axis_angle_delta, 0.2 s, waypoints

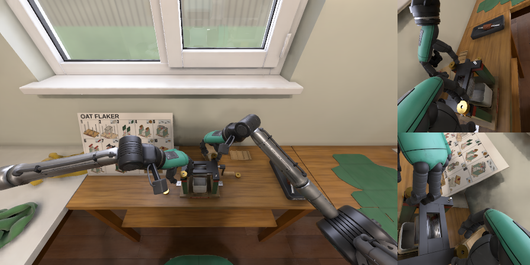R 463 -50 152, -1 -1 -100, 61 79 -1, 40, tips 14 17 125, 24 71 125, 7 73 125, -10 40 66, -21 39 60. L 362 63 156, 1 -1 -100, -62 78 -1, 39, tips 15 -21 124, 24 -74 126, 5 -77 126, -10 -40 66, -22 -39 59. Head 0 38. Camera 110 1 585, 75 0 -66, 0 -100 0

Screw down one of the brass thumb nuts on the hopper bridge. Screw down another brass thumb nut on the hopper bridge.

right position: -1.6 0.5 0.0; rotation: 0.92 -0.34 0.21 0.3; gripper: 3.5; thumb: 0.2 0.5 0.0; index: 0.0 0.0 0.0; middle: 0.0 0.0 0.0; ring: 0.0 0.0 -0.1; little: 0.0 0.0 0.0
left position: -0.7 -1.2 -0.1; rotation: 0.08 0.93 -0.35 0.5; gripper: 3.6; thumb: 0.0 0.0 0.0; index: 0.0 0.1 0.0; middle: 0.1 0.5 -0.1; ring: 0.0 0.0 0.0; little: 0.0 0.0 0.0
head: -0.1 0.0
